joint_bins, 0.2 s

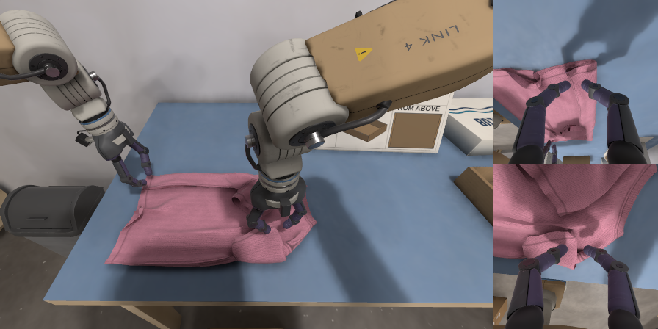R joints 127 -6 -113 103 -62 27 -85, 335 -59 849, 2 -9 -100, 20 -98 9, 25, tips 0 -21 146, 0 20 147. L joints 117 31 -119 82 -67 30 -41, 470 255 848, -1 -21 -98, 100 -7 1, 17, tips 0 17 146, 0 -16 147. Torso joints 373. Base. Head 0 45. Camera 118 2 1244, 70 0 -71, 0 -100 0

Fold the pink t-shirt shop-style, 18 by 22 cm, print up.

125 127 126 127 129 125 128 51 128 128 128 128 128 128 134 138 134 147 124 123 138 40 128 128 128 128 127 128 128 128 128 128 128 128
